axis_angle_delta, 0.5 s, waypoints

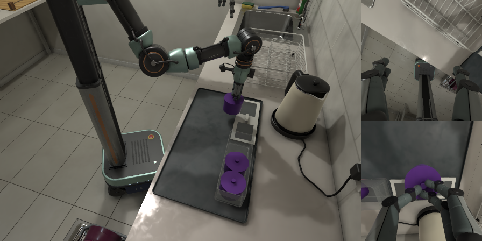R 509 -387 134, 0 0 -100, 50 87 1, 0, tips 0 -9 145, 12 14 147, -12 2 145. L 618 88 291, 0 0 -100, 0 -100 0, 126, tips 0 75 145, 12 -74 147, -12 -74 147. Base. Camera 146 -1021 726, 14 67 -73, 98 -21 0

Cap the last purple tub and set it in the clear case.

right position: -3.8 -17.6 3.8; rotation: -0.02 1.00 -0.02 0.1; thumb: 0.0 0.7 -0.3; index: 0.0 -1.0 -0.4; middle: 0.0 0.0 -0.1
left position: 0.0 0.0 0.0
base: 0.0 0.0 0.0
